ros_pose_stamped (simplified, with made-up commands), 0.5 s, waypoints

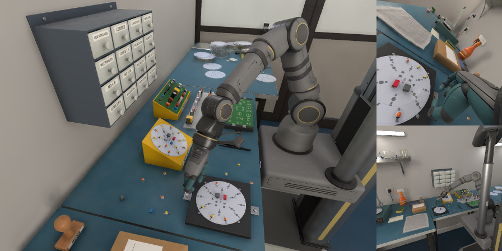R 381 349 33, -1 0 -100, 40 92 0, 12, tips 14 22 91, 15 57 92, 6 36 62. Base. Camera 325 704 488, 18 -80 -58, -97 -22 1
pose: {position: {x: 0.3809, y: 0.3487, z: 0.0329}, orientation: {x: -0.203, y: -0.979, z: 0.000, w: 0.004}}
gripper: {position: 0.0115}
thumb: {thumb_x: 0.0142, thumb_y: 0.0223, thumb_z: 0.0909}
index: {index_x: 0.0145, index_y: 0.0566, index_z: 0.0917}
middle: {middle_x: 0.0056, middle_y: 0.0362, middle_z: 0.0624}
base: {forward: 0.0000, left: 0.0000, turn_left: 0.000}

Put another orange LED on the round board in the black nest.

pose: {position: {x: 0.5159, y: 0.3381, z: 0.0231}, orientation: {x: -0.496, y: -0.869, z: -0.001, w: -0.002}}
gripper: {position: 0.0117}
thumb: {thumb_x: 0.0141, thumb_y: 0.0223, thumb_z: 0.0909}
index: {index_x: 0.0139, index_y: 0.0567, index_z: 0.0915}
middle: {middle_x: 0.0056, middle_y: 0.0362, middle_z: 0.0626}
